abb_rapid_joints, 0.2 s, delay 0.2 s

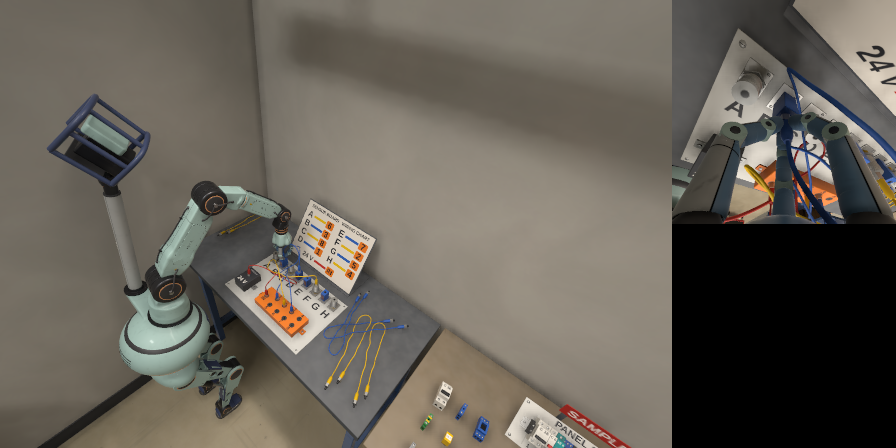R joints 8 23 98 -4 52 77, 471 -87 73, -5 -6 -100, 13 -99 6, 6, tips 0 -9 145, 11 8 146, -9 5 146. Torso joints 262. Base. Camera -207 -948 1191, 60 48 -64, 67 -74 7
MoveAbsJ [8.2,23.5,98.3,-3.6,52.3,76.6], vmax, fine, tool0;
g_MoveTo 6.4;
Set_thumb [0.0,-9.1,144.9];
Set_index [11.3,7.8,145.9];
Set_middle [-9.4,5.2,145.7];
Set_torso [262.1];
Set_base [0.0,0.0,0.0];

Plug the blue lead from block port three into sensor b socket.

MoveAbsJ [8.3,23.4,98.1,-3.4,52.8,76.5], vmax, fine, tool0;
g_MoveTo 17.2;
Set_thumb [0.0,-16.8,145.3];
Set_index [16.7,11.1,145.9];
Set_middle [-15.7,9.1,146.0];
